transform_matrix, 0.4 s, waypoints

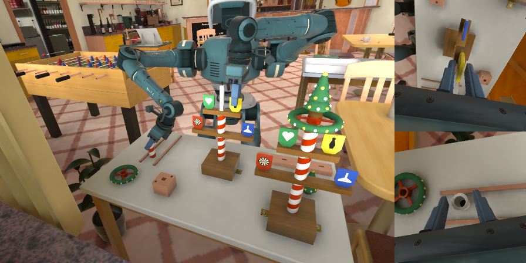R 436 -303 66, -5 -59 -81, -100 9 0, 44. L 486 47 291, -1 -6 -100, 98 -21 0, 18. Base. Camera 1142 64 550, -85 -19 -49, -19 98 -5
right matrix: -0.073 -0.996 -0.051 0.436 -0.804 0.089 -0.587 -0.303 0.590 -0.002 -0.808 0.066; gripper: 0.044
left matrix: 0.205 0.979 -0.009 0.486 0.977 -0.205 -0.055 0.047 -0.056 0.003 -0.998 0.291; gripper: 0.018
base: 0.000 0.000 0.000

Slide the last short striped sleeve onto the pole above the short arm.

right matrix: -0.065 -0.997 -0.044 0.436 -0.804 0.079 -0.589 -0.303 0.591 -0.003 -0.807 0.067; gripper: 0.021
left matrix: 0.205 0.979 -0.006 0.486 0.976 -0.205 -0.072 0.047 -0.071 0.009 -0.997 0.292
